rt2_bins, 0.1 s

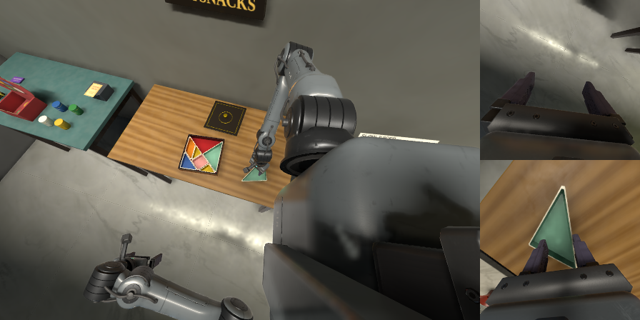R 105 -342 893, 4 4 -100, 79 -61 1, 49. L 514 114 1049, 7 -6 -100, -100 -6 -6, 94. Base. Head -83 69. Camera 166 -55 1763, 4 -36 -93, -99 -12 0

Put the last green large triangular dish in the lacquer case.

0 124 129 126 126 129 129 123 128 128 128 128 128 128 0 128 128 128 128 128
